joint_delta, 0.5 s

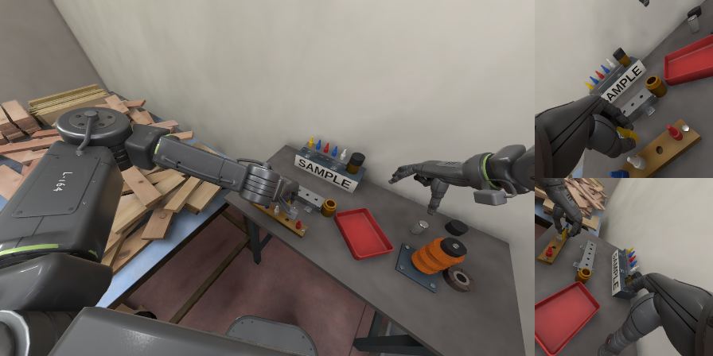R joints 86 83 -75 125 89 -63 12, 445 -277 182, 0 0 -100, 85 53 0, 81, tips 13 -11 103, 20 89 104, 5 90 105, -9 33 56, -18 33 51. L joints 96 33 -107 127 43 -64 82, 446 6 83, 7 -3 -100, -88 47 -7, 9, tips 12 -26 104, 20 -47 106, 5 -47 105, -8 -33 50, -18 -33 45. Torso joints 705. Base. Camera 131 12 515, 67 12 -73, 17 -98 0

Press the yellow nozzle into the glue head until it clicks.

R501500501500501499500500t500500500r500500500l500500500 L509488492269618653305491t503487496i498508497m500505497r500499498l500499498 T499 B500500500
